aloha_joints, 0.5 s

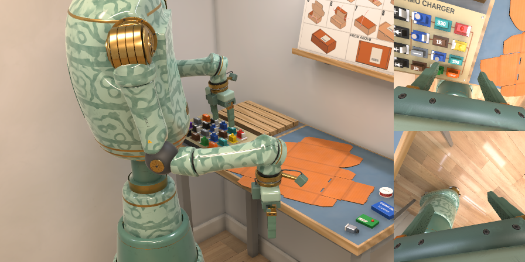R joints 6 -2 14 100 130 130 119, 361 -308 58, 0 0 -100, 0 -100 0, 110. L joints -12 33 -19 130 65 -125 115, 254 263 101, 8 5 -100, 61 -79 1, 80. Torso joints 478. Base. Camera 248 -1554 927, -5 90 -43, 100 2 -7
[-0.212, 0.585, -0.326, 2.273, 1.128, -2.177, 2.009, 0.73, 0.105, -0.030, 0.239, 1.747, 2.274, 2.271, 2.072, 1.00, 0.478, 0.000, 0.000, 0.000]

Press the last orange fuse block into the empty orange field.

[-0.157, 0.591, -0.303, 2.253, 1.210, -2.233, 2.027, 0.83, 0.105, -0.030, 0.239, 1.746, 2.274, 2.271, 2.072, 1.00, 0.478, 0.000, 0.000, 0.000]
